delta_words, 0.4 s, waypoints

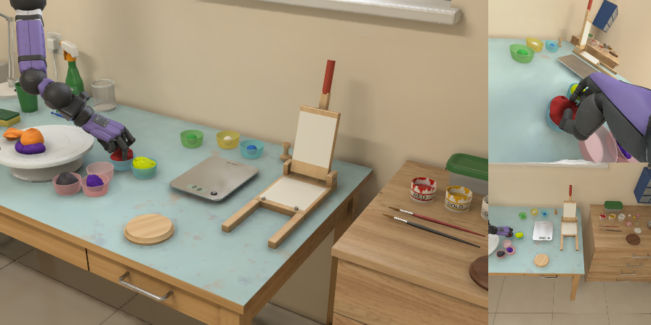R -350 724 1542, 20 96 20, 95 -14 -28, 1, tips 17 32 104, 19 64 105, 7 32 73, -13 70 120, -15 35 91. Base. Camera 773, 0 44 90, 100 -1 0

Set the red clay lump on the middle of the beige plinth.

R right 1 up 8 near 2 tipnear 5 cw 1 tipleft 6 close 1t500503499i500496498m500500500r500499500l501501500 B500500500
